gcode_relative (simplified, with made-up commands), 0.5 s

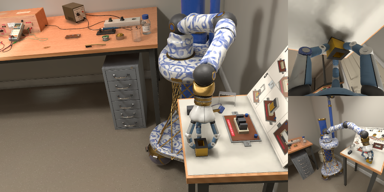R 653 294 35, 35 7 -93, 83 44 34, 43, tips 0 -27 145, 27 14 146, -27 14 145. Base. Camera 1342 491 740, -71 -42 -56, -45 89 -10

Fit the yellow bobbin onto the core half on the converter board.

G91 G1 X-7.9 Y5.3 Z24.1 A0.0 B0.1 C4.3 S28.0
